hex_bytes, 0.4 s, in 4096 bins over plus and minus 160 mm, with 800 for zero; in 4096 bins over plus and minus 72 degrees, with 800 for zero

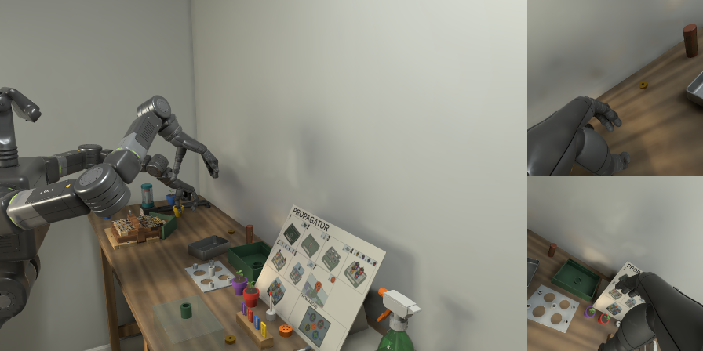R -209 330 1301, 0 100 0, 93 0 37, 96, tips 15 -12 123, 21 106 124, 4 106 125, -13 107 122, -28 104 102. L -325 599 1790, 2 100 -2, -84 0 -54, 40, tips 15 -19 124, 24 -74 126, 6 -75 126, -10 -40 66, -22 -39 60. Base. Camera 713, 0 25 97, 100 1 0

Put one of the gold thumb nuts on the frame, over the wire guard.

7FB801801800800800000800800800800800800800800800800800800800800800AD63878527FB7E779393F800800800800800800800800800800800800800800800800800800
